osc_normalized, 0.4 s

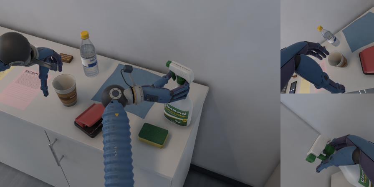R 848 -208 212, 97 -23 1, -23 -96 -13, 36, tips 13 18 146, 23 74 141, 6 66 141, -10 79 137. L 653 167 214, 0 0 -100, -97 -26 0, 99, tips 15 16 141, 23 -98 142, 6 -99 142, -10 -99 138. Camera 138 -399 917, 61 28 -74, 41 -91 -2

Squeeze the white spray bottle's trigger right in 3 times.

[0.000, 0.000, 0.000, 0.000, 0.000, 0.000, 0.44, -0.014, -0.074, 0.001, 0.003, 0.065, 0.007, 0.000, 0.036, 0.007, 0.000, 0.031, -0.004, 0.000, 0.000, 0.000, 0.000, 0.000, 0.000, -0.71, 0.000, 0.000, 0.000, 0.000, 0.000, 0.000, 0.000, 0.000, 0.000, 0.000, 0.000, 0.000]
